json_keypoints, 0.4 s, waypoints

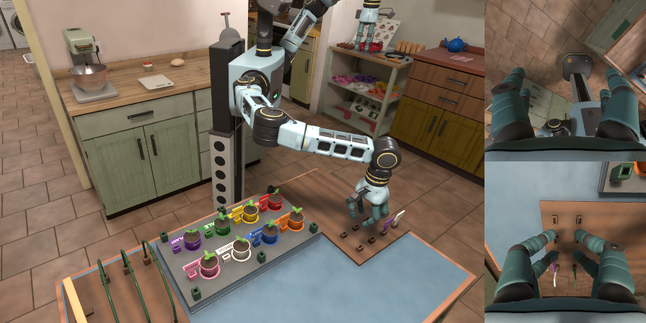R 529 -460 126, -1 0 -100, -83 56 0, 25, tips 19 -20 131, 19 21 131, -19 20 131, -19 -20 131. L 415 186 464, 0 0 -100, 0 -100 0, 112, tips 19 66 131, 19 -66 131, -19 -66 131, -19 66 131. Base. Camera 422 -1180 753, -30 77 -57, 93 37 1
{"right": {"points": [529.4, -459.6, 246.3, 547.1, -472.3, 126.2, 510.1, -447.2, 126.5], "thumb": [18.7, -20.3, 131.3], "index": [18.6, 20.5, 131.0], "middle": [-18.6, 20.0, 130.8], "ring": [-18.6, -20.0, 130.7]}, "left": {"points": [415.2, 185.4, 584.2, 415.1, 119.7, 464.1, 415.1, 251.4, 464.3], "thumb": [18.6, 66.1, 131.0], "index": [18.6, -66.1, 131.0], "middle": [-18.6, -66.1, 131.0], "ring": [-18.6, 66.1, 131.0]}, "base": [0.0, 0.0, 0.000]}

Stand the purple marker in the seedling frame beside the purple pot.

{"right": {"points": [614.3, -389.9, 223.3, 632.4, -403.0, 103.3, 595.8, -377.5, 103.3], "thumb": [18.7, -21.2, 131.3], "index": [18.6, 21.1, 130.9], "middle": [-18.6, 21.0, 130.7], "ring": [-18.6, -20.6, 130.6]}, "left": {"points": [415.6, 186.3, 584.0, 415.3, 120.5, 464.0, 415.3, 252.2, 464.0]}}
